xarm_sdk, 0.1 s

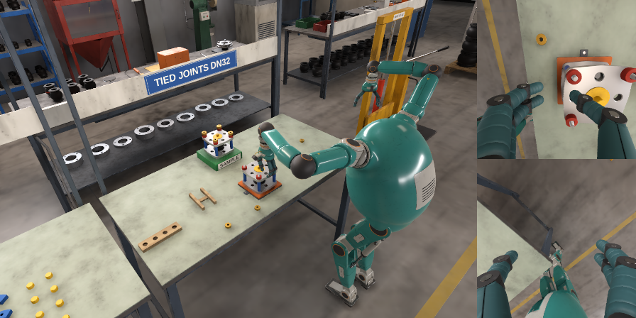R 366 -412 221, 0 0 -100, -66 -75 0, 121, tips 0 -70 145, 12 68 146, -12 68 147. L 344 464 163, 1 -1 -100, 100 -6 1, 40, tips 0 29 145, 12 -28 146, -12 -28 147. Base. Camera -564 1326 1111, 65 -50 -57, -63 -77 -5
right.set_servo_cartesian([366.4, -411.7, 220.9, 179.7, 0.1, -41.2])
right.set_gripper_position(815)
right.move_thumb(0.0, -69.8, 145.1)
right.move_index(11.5, 68.5, 146.4)
right.move_middle(-11.5, 67.9, 146.5)
left.set_servo_cartesian([344.4, 463.5, 162.6, 179.5, 0.3, 86.4])
left.set_gripper_position(269)
left.move_thumb(0.0, 29.0, 145.5)
left.move_index(11.5, -28.2, 146.3)
left.move_middle(-11.5, -27.6, 146.7)
base.move(0.0, 0.0, 0.0)

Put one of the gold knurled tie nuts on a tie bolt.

right.set_servo_cartesian([366.5, -411.9, 220.7, 179.7, 0.1, -41.2])
right.set_gripper_position(811)
right.move_thumb(0.0, -69.4, 145.2)
right.move_index(11.5, 67.7, 146.6)
right.move_middle(-11.5, 67.6, 146.6)
left.set_servo_cartesian([328.0, 505.7, 139.8, 179.6, 0.1, 102.0])
left.set_gripper_position(270)
left.move_thumb(0.0, 28.8, 145.8)
left.move_index(11.5, -28.3, 146.6)
left.move_middle(-11.5, -27.2, 146.7)
